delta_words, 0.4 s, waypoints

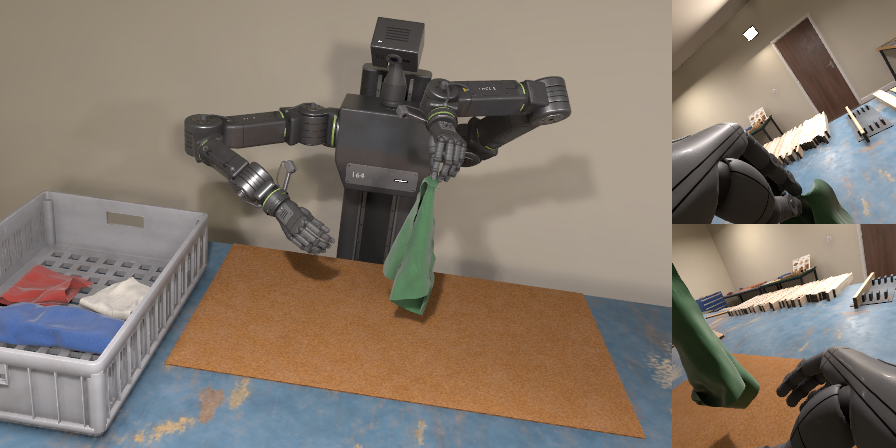R 45 635 1330, 85 50 12, 14 0 -99, 45, tips 13 11 105, 18 69 105, 4 68 106, -11 69 103, -23 70 92. L 243 448 1259, -9 88 -47, -18 45 87, 0, tips 11 -32 104, 17 -43 106, 3 -42 106, -11 -38 103, -23 -40 92. Base. Camera 807, 4 41 91, 99 -10 0

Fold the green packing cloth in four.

R right 0 open 1t500500500i500500500m500500500r500500500l500500500 L right 3 down 2 near 4 tipaway 2 ccw 15 tipleft 5t504478490i499513494m501508496r500499500l500500500
